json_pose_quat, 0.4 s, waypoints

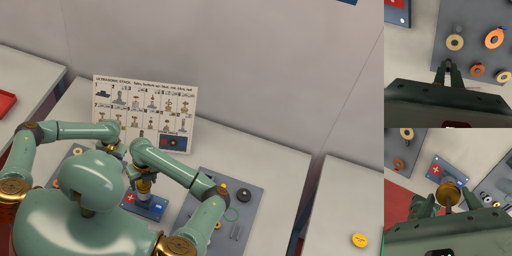R 406 -4 155, 0 -1 -100, 70 -71 1, 67. L 515 178 36, 0 0 -100, 0 100 0, 14. Base. Camera -391 -360 1641, 59 15 -79, 33 -94 7
{"right": {"position": [0.406, -0.004, 0.155], "rotation": [0.005, 0.925, 0.379, -0.002], "gripper": 0.067}, "left": {"position": [0.515, 0.178, 0.036], "rotation": [0.001, 0.001, -1.000, 0.000], "gripper": 0.014}, "base": [0.000, 0.000, 0.000]}

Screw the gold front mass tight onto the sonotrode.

{"right": {"position": [0.405, -0.003, 0.156], "rotation": [0.003, 0.758, 0.652, -0.003]}, "left": {"gripper": 0.010}, "base": [0.000, 0.000, -0.001]}
